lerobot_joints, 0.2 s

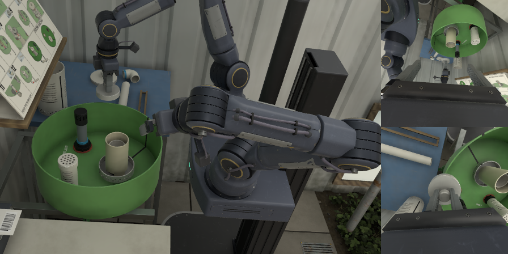R joints -28 30 -18 94 -12 62 -4, 475 -146 992, 0 0 -100, -36 93 0, 24. L joints -36 -33 -35 107 1 85 -68, 274 272 1182, 26 -63 -73, 93 38 0, 110. Torso joints 507. Base. Camera 307 965 1749, -9 -77 -63, -99 1 13
{"right_j1.pos": -27.7, "right_j2.pos": 29.8, "right_j3.pos": -18.4, "right_j4.pos": 93.6, "right_j5.pos": -12.2, "right_j6.pos": 62.3, "right_j7.pos": -3.9, "right_grip.pos": 22, "left_j1.pos": -35.7, "left_j2.pos": -33.2, "left_j3.pos": -35.0, "left_j4.pos": 106.6, "left_j5.pos": 1.0, "left_j6.pos": 84.9, "left_j7.pos": -67.9, "left_grip.pos": 100, "t1.pos": 506.7, "forward.pos": 0.0, "left.pos": 0.0, "turn_left.pos": 0.0}

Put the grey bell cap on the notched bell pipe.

{"right_j1.pos": -33.7, "right_j2.pos": 30.8, "right_j3.pos": -16.8, "right_j4.pos": 94.0, "right_j5.pos": -11.7, "right_j6.pos": 63.2, "right_j7.pos": 3.3, "right_grip.pos": 10, "left_j1.pos": -35.7, "left_j2.pos": -33.3, "left_j3.pos": -35.0, "left_j4.pos": 106.6, "left_j5.pos": 1.0, "left_j6.pos": 84.9, "left_j7.pos": -67.9, "left_grip.pos": 100, "t1.pos": 506.7, "forward.pos": -0.1, "left.pos": -0.1, "turn_left.pos": 0.0}
